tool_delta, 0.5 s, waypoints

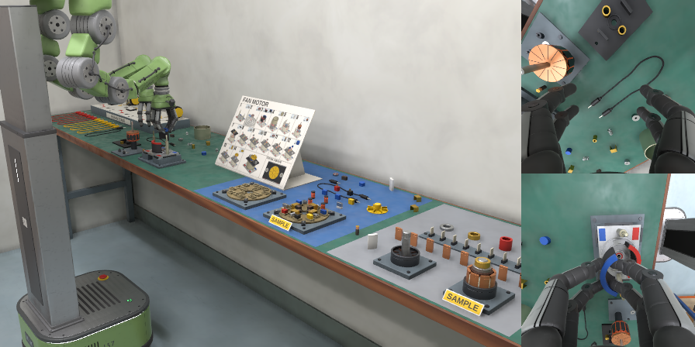R -403 511 2212, 0 100 -1, -78 -1 -63, 5, tips 19 -12 145, 18 9 146, -18 9 146, -18 -12 146. L -517 527 2464, 1 100 0, 14 0 99, 89, tips 18 53 147, 18 -53 146, -18 -53 147, -18 53 147. Base. Camera 641, 0 30 95, 100 2 0

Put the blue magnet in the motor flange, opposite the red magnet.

R501501530500499501495t499522488i502470482m502471482r502528486 L499499507499500499501t500500500i500500501m500500500r500499501 B500500500
